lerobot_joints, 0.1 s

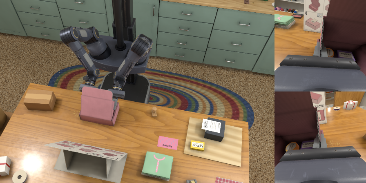R joints -14 50 3 123 26 -68 156, 557 -100 106, 95 -4 -32, -5 -100 -3, 2. L joints -11 50 6 123 25 -69 154, 557 104 106, 95 4 -32, 5 -100 3, 2. Torso joints 441. Base. Camera 1435 476 1627, -56 -13 -82, -22 98 -1
{"right_j1.pos": -14.2, "right_j2.pos": 49.7, "right_j3.pos": 2.5, "right_j4.pos": 123.2, "right_j5.pos": 26.1, "right_j6.pos": -67.6, "right_j7.pos": 155.8, "right_grip.pos": 2, "left_j1.pos": -10.6, "left_j2.pos": 49.5, "left_j3.pos": 5.8, "left_j4.pos": 123.5, "left_j5.pos": 25.3, "left_j6.pos": -68.6, "left_j7.pos": 153.6, "left_grip.pos": 2, "t1.pos": 440.9, "forward.pos": 0.0, "left.pos": 0.0, "turn_left.pos": 0.0}

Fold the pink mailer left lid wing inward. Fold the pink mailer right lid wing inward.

{"right_j1.pos": -10.8, "right_j2.pos": 56.4, "right_j3.pos": 3.4, "right_j4.pos": 123.8, "right_j5.pos": 18.3, "right_j6.pos": -80.8, "right_j7.pos": 158.6, "right_grip.pos": 0, "left_j1.pos": -9.1, "left_j2.pos": 56.3, "left_j3.pos": 4.9, "left_j4.pos": 123.8, "left_j5.pos": 18.1, "left_j6.pos": -81.2, "left_j7.pos": 157.2, "left_grip.pos": 0, "t1.pos": 439.6, "forward.pos": 0.0, "left.pos": -0.1, "turn_left.pos": 0.0}
